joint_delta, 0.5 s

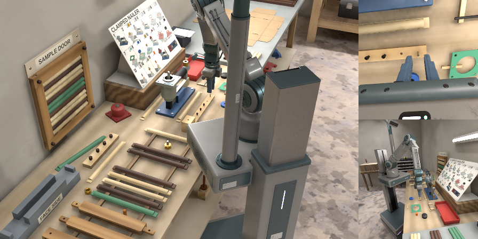R joints -21 46 -29 113 41 31 -85, 523 -19 56, 0 0 -100, 74 -67 0, 22. Torso joints 533. Base. Camera -1114 654 1179, 77 -24 -59, -31 -95 -1

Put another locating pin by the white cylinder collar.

R510513514497507486495497 T499 B500500500
